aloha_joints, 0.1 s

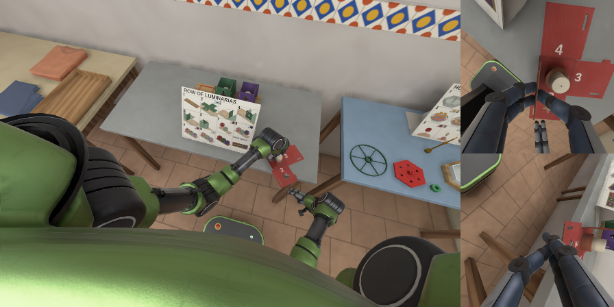R joints 26 -15 95 5 -79 -80, 387 -249 -10, 42 57 -70, 42 56 71, 0, tips 0 21 140, 12 17 156, -12 22 158. L joints -34 14 84 12 -60 161, 522 -96 99, 0 0 -100, 64 -77 0, 0, tips 0 6 142, 12 -7 144, -12 -7 145. Torso joints 723. Base. Camera 92 16 908, 43 12 -90, 27 -96 0
[-0.585, 0.252, 1.463, 0.214, -1.047, 2.806, 0.00, 0.000, 0.006, 0.142, 0.012, -0.007, 0.144, -0.012, -0.007, 0.145, 0.446, -0.266, 1.665, 0.094, -1.385, -1.400, 0.00, 0.000, 0.021, 0.140, 0.012, 0.017, 0.156, -0.012, 0.022, 0.158, 0.723, 0.000, 0.000, 0.000]

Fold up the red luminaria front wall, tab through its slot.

[-0.585, 0.249, 1.457, 0.215, -1.039, 2.805, 0.00, 0.000, -0.014, 0.131, 0.012, 0.010, 0.136, -0.012, 0.012, 0.135, 0.440, -0.263, 1.643, 0.090, -1.364, -1.394, 0.00, 0.000, 0.033, 0.130, 0.012, 0.012, 0.156, -0.012, 0.018, 0.157, 0.723, 0.000, 0.000, 0.000]
